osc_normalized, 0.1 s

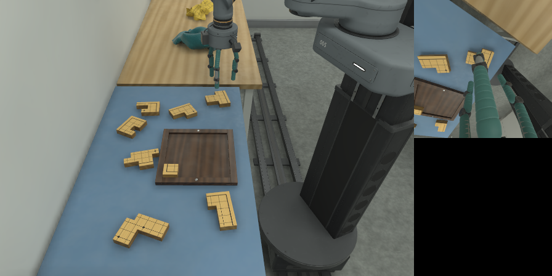R 302 -339 102, 0 0 -100, -63 -77 0, 81. Base. Camera 713 562 694, -27 -69 -67, -93 37 1

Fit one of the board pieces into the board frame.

[0.005, 0.004, -0.092, 0.000, 0.000, 0.000, -0.27, 0.000, 0.000, 0.000]
